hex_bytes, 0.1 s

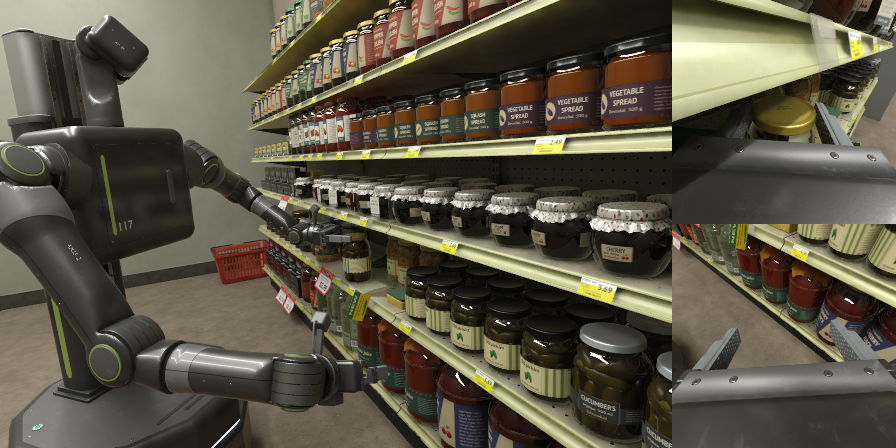R -2 406 710, 38 43 82, 92 -12 -37, 110. L 36 268 1274, 87 0 -50, -50 0 -87, 73. Camera 411, -1 17 98, 100 8 0

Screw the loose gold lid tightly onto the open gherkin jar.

8008007FF8008008000008127FF8028008008006AF
